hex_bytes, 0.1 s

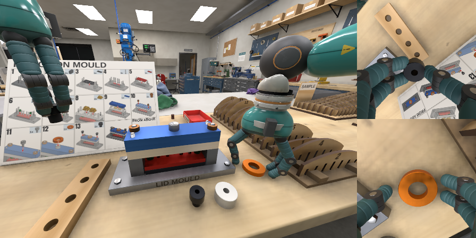R 188 214 237, 0 100 0, 90 0 -43, 61, tips 0 -40 145, 12 38 146, -12 38 146. L -218 50 197, -1 100 0, -83 0 56, 16, tips 0 16 145, 12 -17 145, -12 -16 146. Base. Head 7 22. Camera 1080, 0 37 93, 100 0 0

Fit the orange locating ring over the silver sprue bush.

7FB7F77F3800800800982800800800800800800800800800800800800800800800FD6800800800800800800800800800800800800800800
